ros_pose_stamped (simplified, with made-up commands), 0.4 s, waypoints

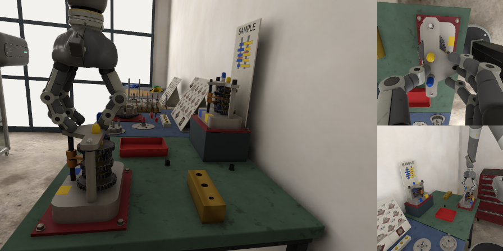R 337 -215 180, -2 0 -100, -98 18 2, 54, tips 0 -32 175, 30 24 176, 0 46 179, -30 23 176. Base. Camera 356 -711 300, 37 89 -25, 93 -37 8
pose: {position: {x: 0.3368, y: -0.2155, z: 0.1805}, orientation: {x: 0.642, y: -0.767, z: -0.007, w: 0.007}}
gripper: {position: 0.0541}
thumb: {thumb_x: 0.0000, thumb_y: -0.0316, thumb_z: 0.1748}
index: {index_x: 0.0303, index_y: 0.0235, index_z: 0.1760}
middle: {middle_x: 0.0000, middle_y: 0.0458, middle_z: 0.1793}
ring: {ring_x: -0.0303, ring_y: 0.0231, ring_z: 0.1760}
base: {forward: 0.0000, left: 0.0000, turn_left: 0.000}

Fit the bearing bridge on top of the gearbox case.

pose: {position: {x: 0.3369, y: -0.2156, z: 0.1734}, orientation: {x: 0.642, y: -0.766, z: -0.007, w: 0.007}}
gripper: {position: 0.0390}
thumb: {thumb_x: 0.0000, thumb_y: -0.0173, thumb_z: 0.1704}
index: {index_x: 0.0303, index_y: 0.0228, index_z: 0.1758}
middle: {middle_x: 0.0000, middle_y: 0.0258, middle_z: 0.1757}
ring: {ring_x: -0.0303, ring_y: 0.0228, ring_z: 0.1759}
